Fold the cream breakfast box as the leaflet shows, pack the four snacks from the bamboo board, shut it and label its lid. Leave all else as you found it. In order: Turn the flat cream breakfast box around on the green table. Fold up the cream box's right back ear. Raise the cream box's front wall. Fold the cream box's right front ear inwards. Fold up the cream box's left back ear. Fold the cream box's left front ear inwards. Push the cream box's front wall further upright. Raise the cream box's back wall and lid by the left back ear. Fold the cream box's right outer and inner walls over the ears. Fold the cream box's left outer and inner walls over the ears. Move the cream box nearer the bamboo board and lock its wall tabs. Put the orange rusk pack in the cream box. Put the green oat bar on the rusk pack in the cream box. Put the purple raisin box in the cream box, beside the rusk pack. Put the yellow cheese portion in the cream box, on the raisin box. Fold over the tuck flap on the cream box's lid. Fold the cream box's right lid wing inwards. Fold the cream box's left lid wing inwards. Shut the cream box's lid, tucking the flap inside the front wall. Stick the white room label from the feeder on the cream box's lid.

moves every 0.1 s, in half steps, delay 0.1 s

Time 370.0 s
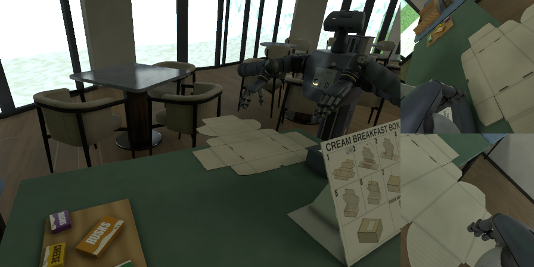C526 R576610565500600500413500451096t515488623i521606624m504606625r487607622l472604602e575581653 L635588490500600500587500549096t515512623i521394624m504394625r488393622l472396602e716576461

hold
R500496500 L500496500
R500486500e500486500 L500486500e500486500
R500474500e500472500 L500474500e500472500
R500462500e500462500 L501462501e500462500
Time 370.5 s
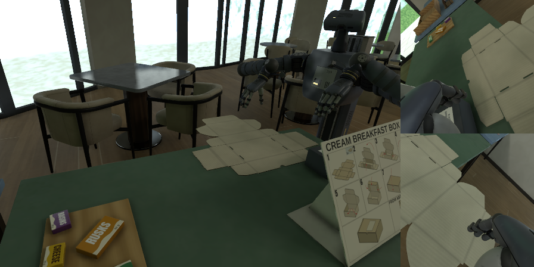C526 R576607565500600500413500451096t515488623i521606624m504606625r487607622l472604602e575578653 L635585490500600500587500549096t515512623i521394624m504394625r488393622l472396602e716573461

R501452501e500458500 L501452501e497458500
R500444500e499452499 L500444500e494454500
R500452500e500454500 L500452500e497454500
R500456500e500456500 L500456500e500456500
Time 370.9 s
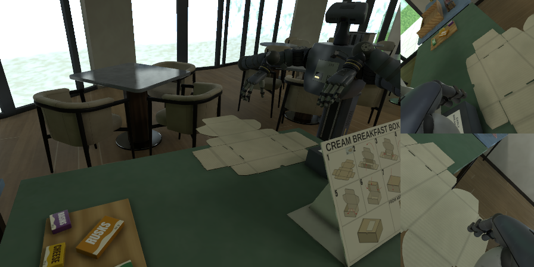C526 R576595565500600500413500451096t515488623i521606624m504606625r487607622l472604602e575568653 L635574490500600500587500549096t515512623i521394624m504394625r488393622l472396602e715563461

R500458500e500456500 L500458500e500456500
R500456500e500458500 L500456500e500458500
R500458500e500458500 L500458500e500458500
R501460501e500458500 L500460500e500458500
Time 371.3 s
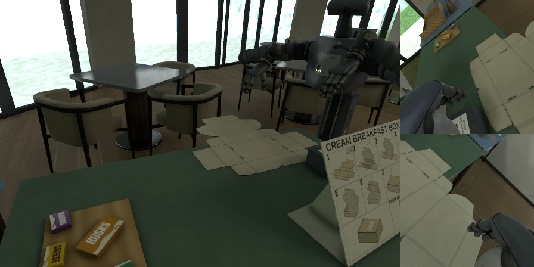C526 R576586565500600500413500451096t515488623i521606624m504606625r487607622l472604602e575559653 L635565490500600500587500549096t515512623i521394624m504394625r488393622l472396602e715554461

R501464501e501462501 L500464500e501462499
R500462500e500462500 L501462501e500462500
R500462500e500462500 L501462501e500462500
R500462500e500464500 L500462500e500462500
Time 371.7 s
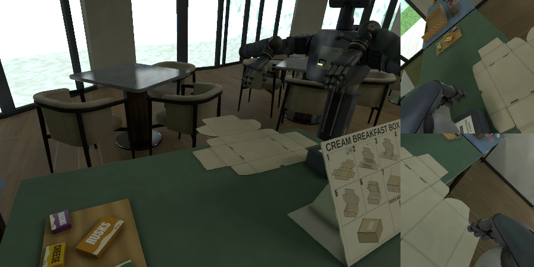C526 R576578565500600500413500451096t515488623i521606624m504606625r487607622l472604602e575550653 L635557490500600500587500549096t515512623i521394624m504394625r488393622l472396602e715546461

R500462500e500462500 L500462500e500462500
R500466500e501464501 L500466500e503464500
R500478500e503470503 L500478500e507468502
R500490500 L500490500e504480502
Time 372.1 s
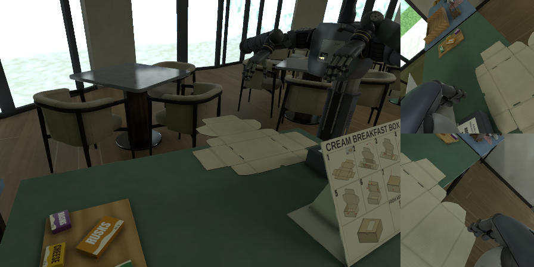C526 R576571565500600500413500451096t515488623i521606624m504606625r487607622l472604602e575543653 L635550490500600500587500549096t515512623i521394624m504394625r488393622l472396602e716538461

hold
hold
R500498500
hold
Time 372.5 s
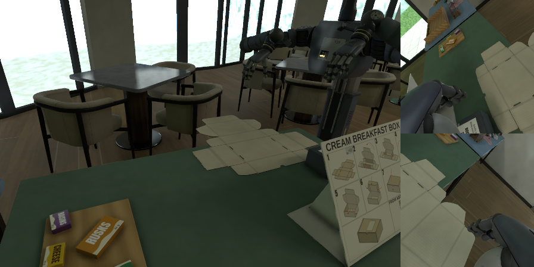C526 R576571565500600500413500451096t515488623i521606624m504606625r487607622l472604602e575543653 L635550490500600500587500549096t515512623i521394624m504394625r488393622l472396602e716537461

L503498494
L520494463497504503500
L539490427494508505500
L549486409493508507500
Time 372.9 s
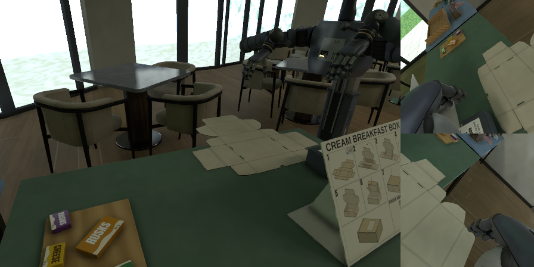C526 R576572565500600500413500451096t515488623i521606624m504606625r487607622l472604602e575543653 L638549482499600498588502547096t515512623i521394624m504394625r488393622l472396602e728535462

L551484405493508507500
L548484407493510507500
L545486407494510508500
L545486407494508508500
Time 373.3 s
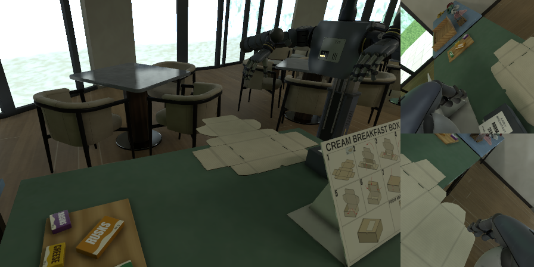C526 R576571565500600500413500451096t515488623i521606624m504606625r487607622l472604602e575543653 L649546462493600493591509540096t515512623i521394624m504394625r488393622l472396602e752521471

L547486406493508507500
L547488406493510507500e540476532
L545490407491510508500
L542494407491508508500
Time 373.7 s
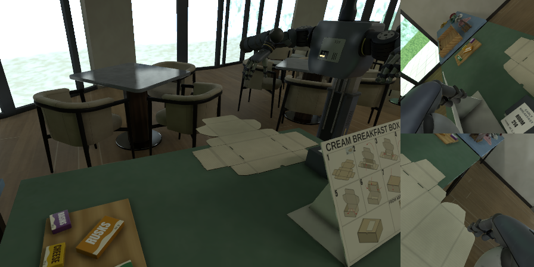C526 R576571565500600500413500451096t515488623i521606624m504606625r487607622l472604602e575543653 L658543441487599489593516533096t515512623i521394624m504394625r488393622l472396602e762514479

L542500407493508507500
L541506406493510507500
L540510404491510505500
L538514403491510505500
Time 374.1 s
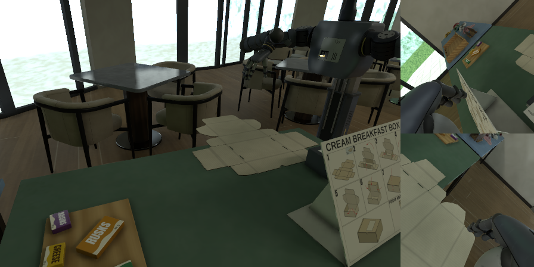C526 R576571565500600500413500451096t515488623i521606624m504606625r487607622l472604602e575543653 L667544421481597485594523526096t515512623i521394624m504394625r488393622l472396602e762516479

L537516404491510505500
L534520407491510505500
L532528411493508507500
L531540415493508507500
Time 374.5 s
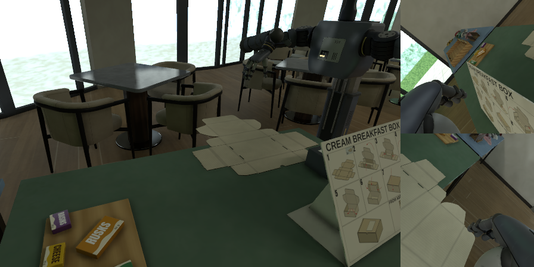C526 R576571565500600500413500451096t515488623i521606624m504606625r487607622l472604602e575543653 L674549400475595482594528518096t515512623i521394624m504394625r488393622l472396602e756521474

L528552418491508505500
L523564422493508504500
L520566430493506504500
L513542458
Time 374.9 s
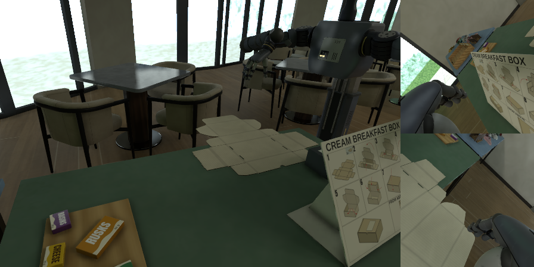C526 R576571565500600500413500451096t515488623i521606624m504606625r487607622l472604602e576543653 L679561384469593479594533511096t515512623i521394624m504394625r488393622l472396602e744528467

L506514486
L503498500
hold
L498494504500500500500
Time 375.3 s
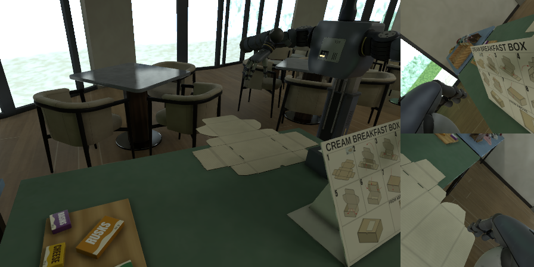C526 R576571565500600500413500451096t515488623i521606624m504606625r487607622l472604602e575543653 L680563382470593478594533511096t515512623i521394624m504394625r488393622l472396602e742529466

L492470527501500499500
L486442556504498499500
L480430576506496497500
L475436582506496497500
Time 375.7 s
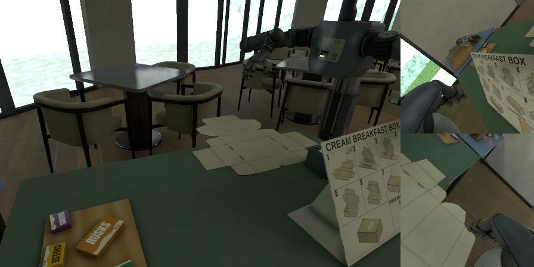C526 R576571565500600500413500451096t515488623i521606624m504606625r487607622l472604602e575543653 L677553392471594480594532513096t515512623i521394624m504394625r488393622l472396602e751524471

L467452582506496497500
L464466582507496496500
L459478586507496496500
L456484591506496497500e523490517
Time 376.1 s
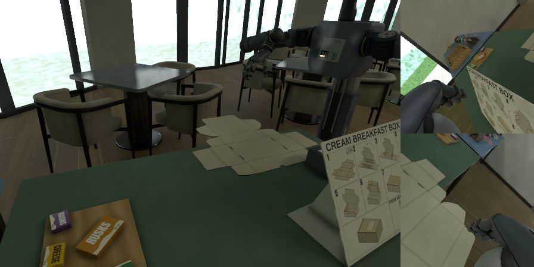C526 R576571565500600500413500451096t515488623i521606624m504606625r487607622l472604602e575543653 L670545410475595483594528517096t515512623i521394624m504394625r488393622l472396602e759518476

L453488594506496497500e519494515
L452488593507496499500e507488507
L448498588507498496500
L445506582506498497500
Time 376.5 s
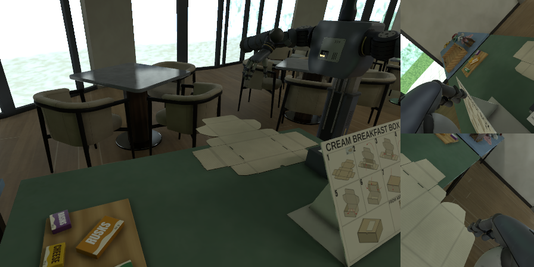C526 R576571565500600500413500451096t515488623i521606624m504606625r487607622l472604602e575543653 L660544430477596486594525521096t515512623i521394624m504394625r488393622l472396602e762516478

L441518578506496497500
L439526575506496497500
L435534571506498497500
L430540566506498497500
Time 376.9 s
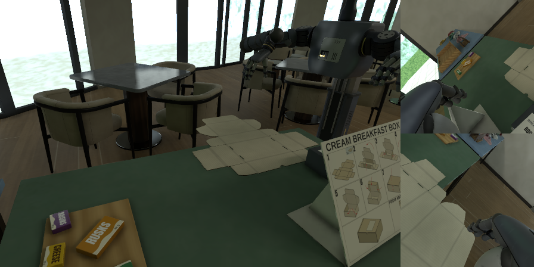C526 R576571565500600500413500451096t515488623i521606624m504606625r487607622l472604602e575543653 L647549446480597489594522524096t515512623i521394624m504394625r488393622l472396602e756519474

L429544565506496497500
L431542563504496499500
L432542565504496499500
L430542566506498497500
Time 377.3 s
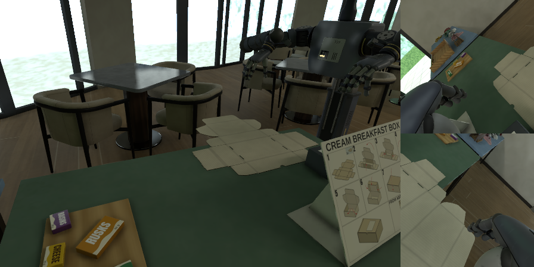C526 R576571565500600500413500451096t515488623i521606624m504606625r487607622l472604602e575543653 L632558460482598492594520528096t515512623i521394624m504394625r488393622l472396602e743529466

L430542566506498497500
L436540561504496499500
L461524538
L488508514
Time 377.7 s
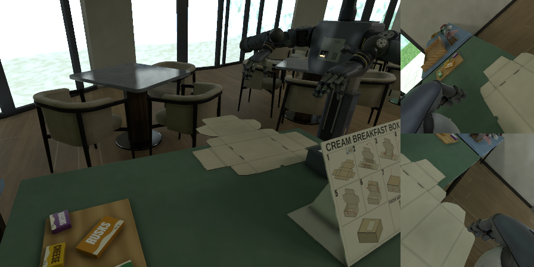C526 R576571565500600500413500451096t515488623i521606624m504606625r487607622l472604602e576543653 L619566472483598495594518530096t515512623i521394624m504394625r488393622l472396602e727540463

hold
hold
L500500500
hold
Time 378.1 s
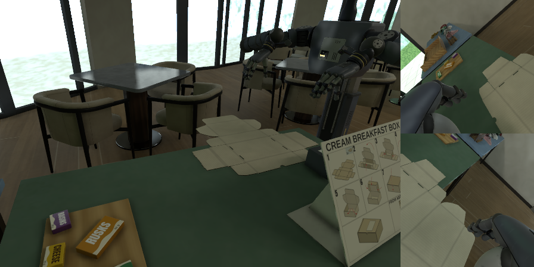C526 R576571565500600500413500451096t515488623i521606624m504606625r487607622l472604602e575543653 L619566472483598495594518530096t515512623i521394624m504394625r488393622l472396602e727540463

B500500498
B500500492
B500500482
B500500471
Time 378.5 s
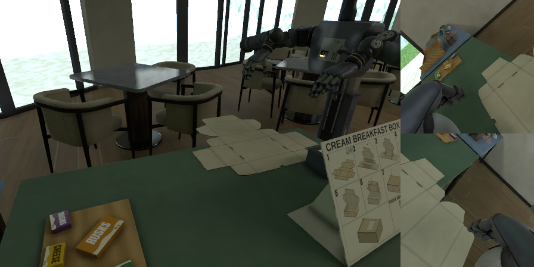C526 R575571568500600500412500453096t515488623i521606624m504606625r487607622l472604602e577543656 L616566474483598495594518528096t515512623i521394624m504394625r488393622l472396602e724540462

R497500503 L497500503 B500500462
B500500454
R500500503 B500500446
L499498501 B500500439
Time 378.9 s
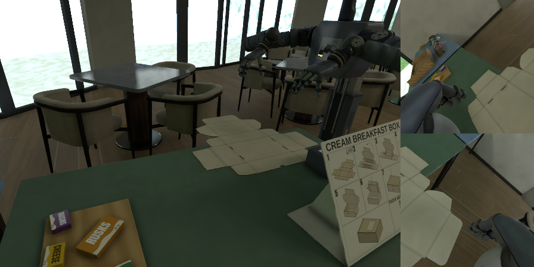C526 R572571585500600500406500465096t515488623i521606624m504606625r487607622l472604602e585543672 L600566486482598497597518515096t515512623i521394624m504394625r488393622l472396602e705540460

R500500503 B500500434
R500500503 L499500501500502500500 B500500429
B500500424
L501500501 B500500420
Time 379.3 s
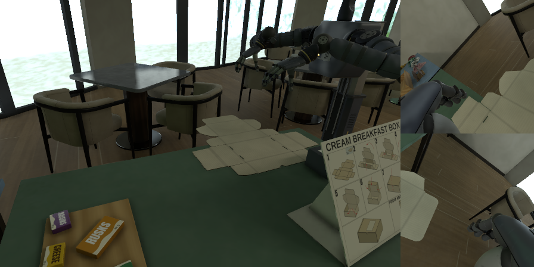C526 R571571612500600500401500485096t515488623i521606624m504606625r487607622l472604602e603543694 L578566509482598501598518494096t515512623i521394624m504394625r488393622l472396602e675540462

B500500418
B500500418
B500500418
B500500419
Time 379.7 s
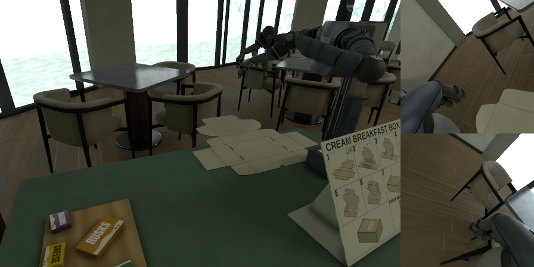C526 R578571642500600500400500510096t515488623i521606624m504606625r487607622l472604602e629543715 L560566542483598506594518470096t515512623i521394624m504394625r488393622l472396602e642540472

L500498500 B500500422
B500500426
B500500431
L501500499 B500500436
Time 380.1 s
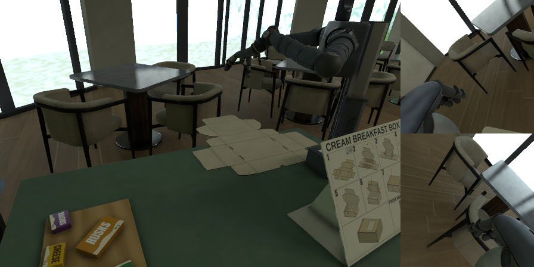C526 R591571668500600500405500532096t515488623i521606624m504606625r487607622l472604602e656543727 L550566574485598509585518450096t515512623i521394624m504394625r488393622l472396602e615540488

B500500443
B500500450
L500500497 B500500459
R499500499 B500500468
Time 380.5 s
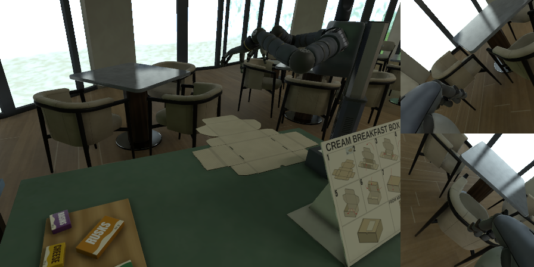C526 R602571684500600500411500546096t515488623i521606624m504606625r487607622l472604602e676543732 L548566597486598511576518437096t515512623i521394624m504394625r488393622l472396602e599540502

L500500497 B500500477
B500500486
R499500496 L500500497500498500500
hold
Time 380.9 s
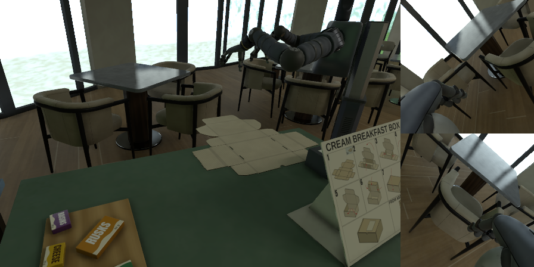C526 R606571688500600500413500550096t515488623i521606624m504606625r487607622l472604602e682543733 L548566604487598512573518434096t515512623i521394624m504394625r488393622l472396602e594540506

hold
hold
hold
hold
B502500501
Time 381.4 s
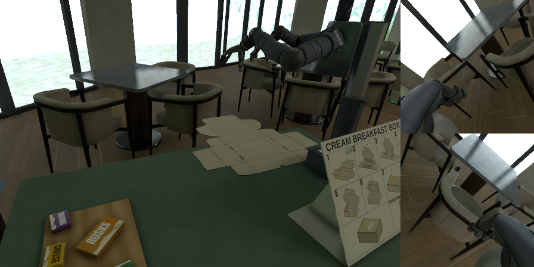C526 R606571688500600500413500550096t515488623i521606624m504606625r487607622l472604602e681543733 L548566604487598512573518434096t515512623i521394624m504394625r488393622l472396602e594540506

B505500503
B510500507
B516500511
B522500514
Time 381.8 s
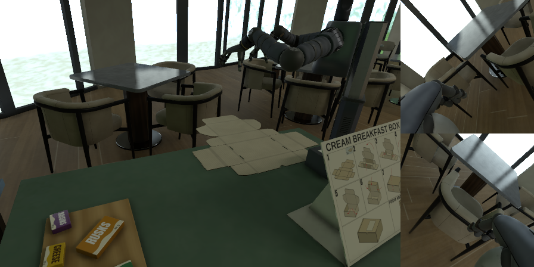C526 R603571688500600500413500549096t515488623i521606624m504606625r487607622l472604602e676543735 L545566603487598512574518435096t515512623i521394624m504394625r488393622l472396602e593540506

B526500517
B531501521
R499500499 L499500499 B536501524
B540501526
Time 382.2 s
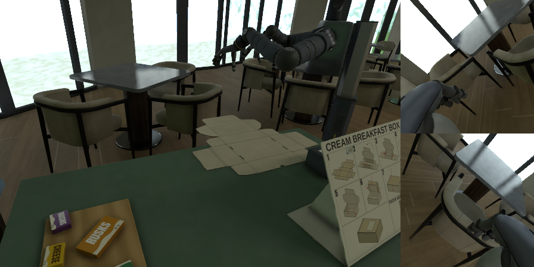C526 R587571688500600500410500544096t515488623i521606624m504606625r487607622l472604602e656543739 L535566600486598511578518440096t515512623i521394624m504394625r488393622l472396602e587540506

L497502500 B544501527
B548501531
B552502534
B556502537
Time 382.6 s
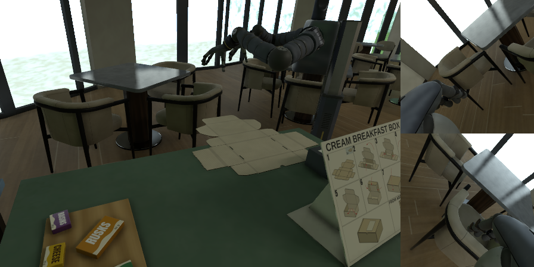C526 R563571687500600500407500536096t515488623i521606624m504606625r487607622l472604602e625543744 L518566595485598510583518447096t515512623i521394624m504394625r488393622l472396602e578540506

B560502538
B563502539
B565503542
B567503544
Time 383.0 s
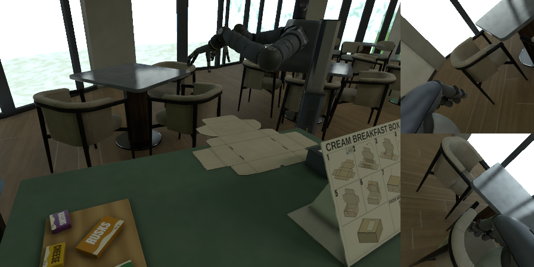C526 R530571682500600500403500525096t515488623i521606624m504606625r487607622l472604602e584543746 L496566585484598508588518457096t515512623i521394624m504394625r488393622l472396602e567540504

L500500497 B570503544
B572503545
B573503547
B574504548
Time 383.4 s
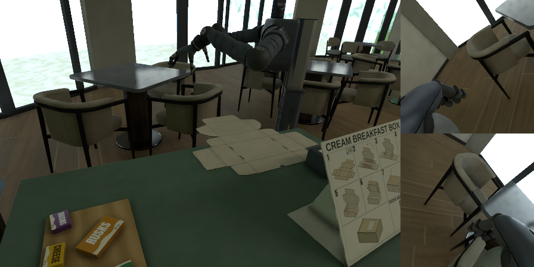C526 R493571672500600500401500511096t515488623i521606624m504606625r487607622l472604602e538543742 L473566571483598506594518469096t515512623i521394624m504394625r488393622l472396602e554540500

R500500497 B575504548
B575504548
B575504547
B575504547
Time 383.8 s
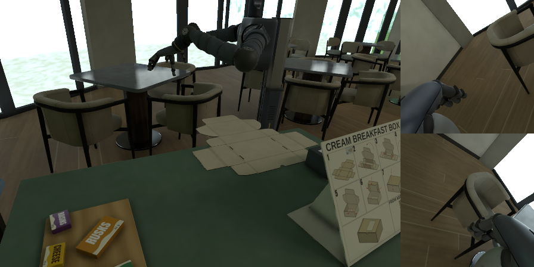C526 R455571654500600500400500496096t515488623i521606624m504606625r487607622l472604602e489543731 L451566552483598503597518484096t515512623i521394624m504394625r488393622l472396602e541540494

B575503546
B574503546
B572504547
B570504546
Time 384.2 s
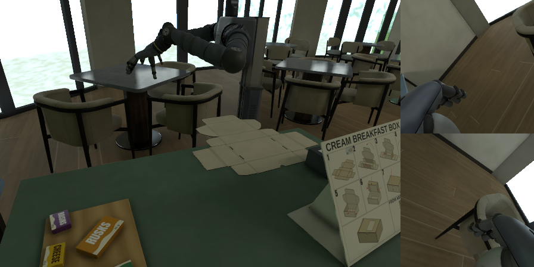C526 R421572633500600500402500482096t515488623i521606624m504606625r487607622l472604602e444543713 L431566531482598500598518498096t515512623i521394624m504394625r488393622l472396602e529540486

B569503542
B566503540
B563503540
B560503538
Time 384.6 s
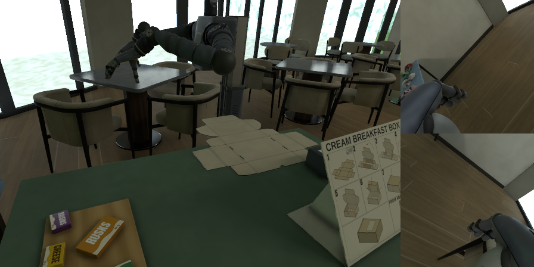C526 R393572608500600500405500469096t515488623i521606624m504606625r487607622l472604602e405543692 L417566509483598498598517511096t515512623i521394624m504394625r488393622l472396602e520540478

R503498500 B558502535
B554502533
B550502531
B546502529
